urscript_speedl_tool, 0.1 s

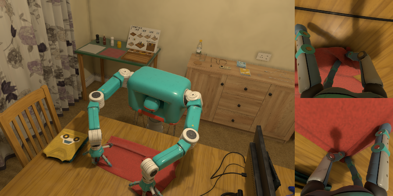R -230 1041 812, -1 100 0, -38 -1 -93, 3, tips 0 -6 124, 94 0 111, 0 11 124, -96 0 108. L 70 1042 619, 0 100 -1, -37 -1 -93, 22, tips 0 15 123, 96 0 109, 0 -20 123, -96 0 109. Base. Camera 1056, 4 56 83, 100 -7 0

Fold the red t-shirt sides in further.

speedl(in_tool([0.004, -0.010, -0.002, 0.00, 0.00, 0.00]), a=5) # right
rq_move(255) # right
set_thumb([0.000, 0.017, -0.003]) # right
set_index([0.000, 0.000, 0.000]) # right
set_middle([0.000, -0.013, -0.002]) # right
set_ring([0.000, 0.000, 0.000]) # right
speedl(in_tool([0.001, -0.006, 0.000, 0.00, 0.00, 0.00]), a=5) # left
rq_move(224) # left
set_thumb([0.000, -0.011, 0.000]) # left
set_index([0.000, 0.000, 0.000]) # left
set_middle([0.000, 0.010, 0.000]) # left
set_ring([0.000, 0.000, 0.000]) # left
set_base([0.000, 0.000, 0.00])
